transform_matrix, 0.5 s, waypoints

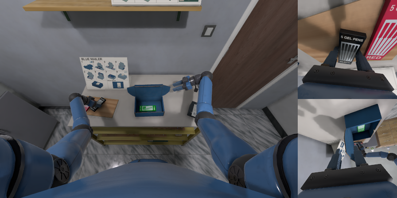R 653 -200 1000, 10 81 -58, -99 12 -1, 39. L 609 456 825, 36 -22 -91, 53 85 0, 55. Base. Head 0 55. Camera 102 0 1628, 57 0 -82, 0 -100 0
right matrix: -0.062 -0.993 0.104 0.653 -0.581 0.121 0.805 -0.200 -0.812 -0.011 -0.584 1.000; gripper: 0.039
left matrix: -0.769 0.531 0.356 0.609 0.482 0.847 -0.223 0.456 -0.420 0.000 -0.907 0.825; gripper: 0.055
base: 0.000 0.000 0.000
head: 0.000 0.960

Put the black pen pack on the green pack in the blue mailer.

left matrix: -0.767 0.535 0.355 0.607 0.485 0.845 -0.224 0.454 -0.420 0.000 -0.907 0.839; gripper: 0.050
head: 0.001 0.960
